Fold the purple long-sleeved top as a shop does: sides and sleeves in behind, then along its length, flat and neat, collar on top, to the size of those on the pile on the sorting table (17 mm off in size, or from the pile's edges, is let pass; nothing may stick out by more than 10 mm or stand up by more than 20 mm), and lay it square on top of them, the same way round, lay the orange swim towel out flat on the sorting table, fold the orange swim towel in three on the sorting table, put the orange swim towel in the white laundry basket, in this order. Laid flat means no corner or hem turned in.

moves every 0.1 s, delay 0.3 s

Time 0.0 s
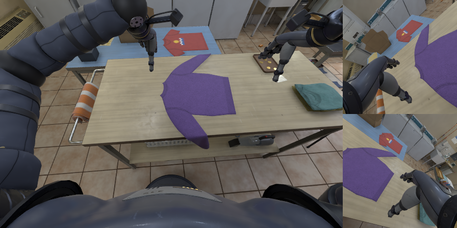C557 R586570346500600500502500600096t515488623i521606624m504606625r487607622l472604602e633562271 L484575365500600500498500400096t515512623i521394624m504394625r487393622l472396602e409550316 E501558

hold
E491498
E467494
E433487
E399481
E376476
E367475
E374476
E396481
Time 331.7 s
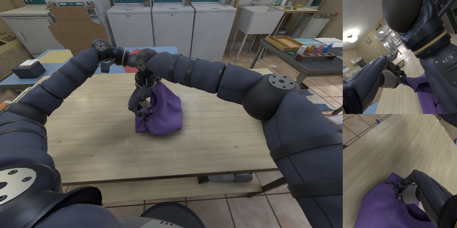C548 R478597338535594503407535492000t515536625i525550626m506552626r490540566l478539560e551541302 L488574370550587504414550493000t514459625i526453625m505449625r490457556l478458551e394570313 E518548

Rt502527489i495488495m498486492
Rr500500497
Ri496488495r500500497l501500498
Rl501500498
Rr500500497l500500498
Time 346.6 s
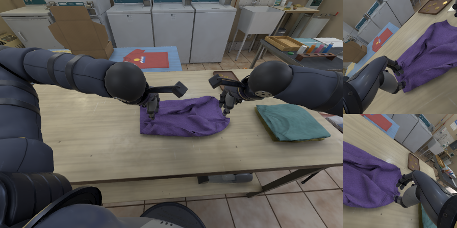C548 R550585337499600500515500599024t515527625i524567625m506567625r490541566l479539560e620537271 L486582329500600500493500400021t515471624i523435625m506435625r490460566l478461559e406536323 E518548

R501500499500500500500
L499500500
R495502502500502499500 L494500503500502500500
R489505505500504499500 L490500506500504500500
R484509507500506500500 L486501509500507500500
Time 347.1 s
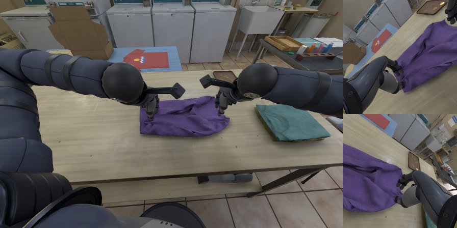C548 R548586338499600500518500598024t515527625i524567625m506567625r490541566l479539560e616538275 L485582329500600500491500400021t515471624i523435625m506435625r490460566l478461559e404536323 E518548

R483512507500507500500 L483501510500509500500
R484514507500507500500 L483501509500509500500
R485516506500507500500 L486501507501509500500
R488518505500506500500e484505513 L489501505501509500500
R491519504500504500500 L491500505500510500500
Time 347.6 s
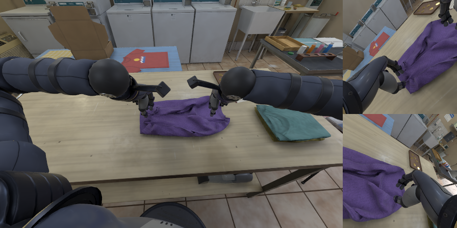C548 R543590340500600500526500597024t515527625i524567625m506567625r490541566l479539560e610539281 L480583332500600499482499402021t515471624i523435625m506435625r490460566l478461559e395540316 E518548

R494520503 L493500504500510500500
R496521501 L495500503500509499500
R499517501 L498500501500507499500
R500512500 L499500500500505500500
R500506500
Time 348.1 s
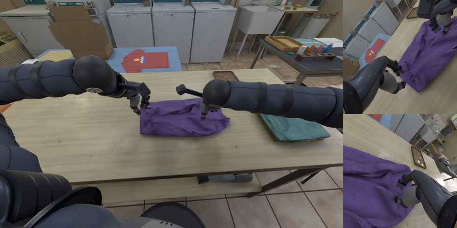C548 R536601343500600499534501594024t515527625i524567625m506567625r490541566l479539560e603543288 L474583336499600500463500407021t515471624i523435625m506435625r490460566l478461559e385544306 E518548

hold
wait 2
R500496499t500496500i500503500m500504500
R500491499t500489500i500511500m500511500
R500487499t500489500
R499486499
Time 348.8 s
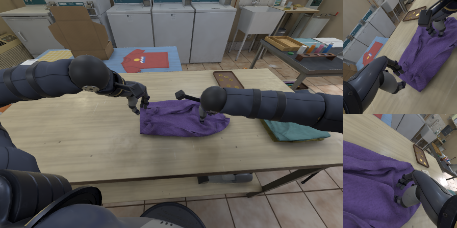C548 R536605343500600500534500594024t515527625i524567625m506567625r490541566l479539560e602546288 L473583336500600500458500409021t515471624i523435625m506435625r490460566l478461559e383545303 E518548

R499489497500501500500
R498494495500502500500
R497498490500503500500
R496500487500503499500e496496502
R497502490500503500500e496498502
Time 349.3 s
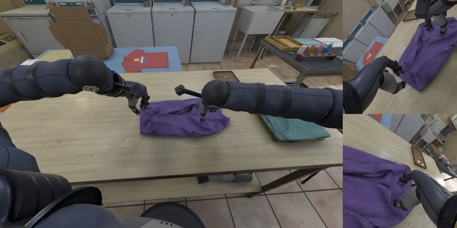C548 R536600342500600500535500594046t515516625i524578625m506577625r490541566l479539560e602544288 L473583336500600500458500409021t515471624i523435625m506435625r490460566l478461559e383545303 E518548

R498504495500502500500e499500501
R499509499
R500513500
R500513500
R500510500
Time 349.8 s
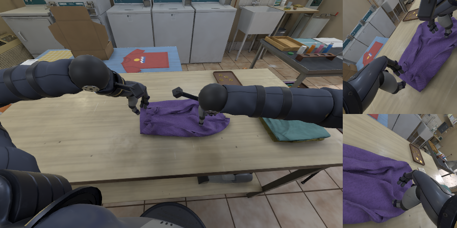C548 R534600338500600500539500592047t515516625i524578625m506578625r490541566l479539560e601543289 L473583336500600500458500409021t515471624i523435625m506435625r490460566l478461559e383545303 E518548

R500505500
hold
hold
hold
Rt500506500i500495500m500495500
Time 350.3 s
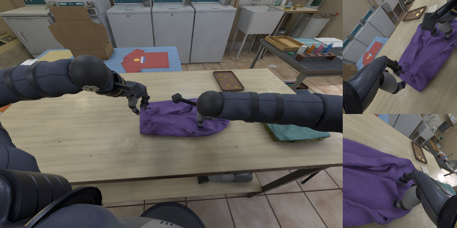C548 R534605338500600500539500592047t515516625i524578625m506578625r490541566l479539560e601546289 L473583336500600500458500409021t515471624i523435625m506435625r490460566l478461559e383545303 E518548

hold
Rt500506500i500495500m500495500
Rt500505500i500495500m500495500
Rt500505500i500495500m500495500
Rt500505500i500495500m500495500
Rt500506500i500495500m500495500
Rt500506499i500495500m500495500
